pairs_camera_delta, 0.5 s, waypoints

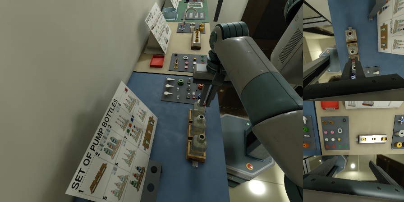R 438 -574 943, 7 64 76, 36 -73 58, 128. L 209 7 554, 6 64 77, -98 -10 17, 12. Base. Camera 662, -7 -64 -77

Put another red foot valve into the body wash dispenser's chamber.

R: position x=+0 y=+0 z=+0 rotation rx=+0.1 ry=+0.0 rz=+0.0 | L: position x=-2 y=+26 z=-7 rotation rx=-0.4 ry=+0.1 rz=-0.1 grip=-12 | base forward=+0 left=+0 turn_left=+0.0
